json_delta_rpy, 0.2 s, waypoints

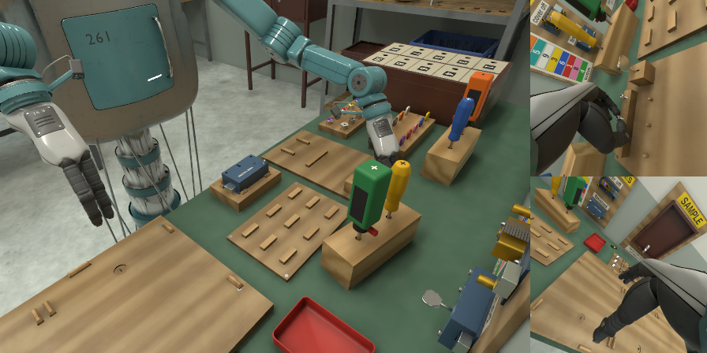R 424 -209 1005, 0 0 -100, 100 0 0, 96, tips 15 -12 123, 21 106 124, 4 106 125. L 593 377 826, 15 21 -97, -82 57 0, 4, tips 18 -33 107, 18 -62 108, 6 -43 74. Base. Camera 884 -252 1317, -60 51 -61, 67 75 -3

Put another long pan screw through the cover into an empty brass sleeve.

{"right": {"position": {"x": -0.1, "y": -0.3, "z": -0.1}}, "left": {"position": {"x": -0.1, "y": 0.0, "z": -2.9}, "thumb": {"thumb_x": -0.1, "thumb_y": 0.0, "thumb_z": 0.1}, "index": {"index_x": -0.1, "index_y": 0.2, "index_z": 0.0}, "middle": {"middle_x": 0.0, "middle_y": -0.1, "middle_z": 0.2}}, "base": {"forward": 0.0, "left": 0.1, "turn_left": 0.0}}
